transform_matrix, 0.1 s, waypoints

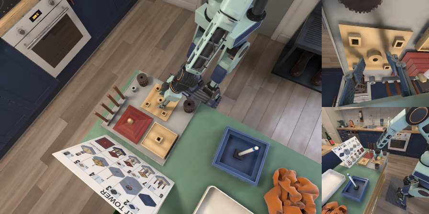R 532 124 46, 31 -36 -88, 75 66 0, 64. Base. Camera 679 473 879, -13 -35 -93, -78 62 -13
matrix: -0.585 0.750 0.310 0.532 0.660 0.662 -0.356 0.124 -0.472 -0.004 -0.882 0.046; gripper: 0.064
base: 0.000 0.000 0.000

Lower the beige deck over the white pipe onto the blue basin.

matrix: -0.590 0.741 0.321 0.532 0.649 0.671 -0.358 0.124 -0.481 -0.003 -0.877 0.046; gripper: 0.000
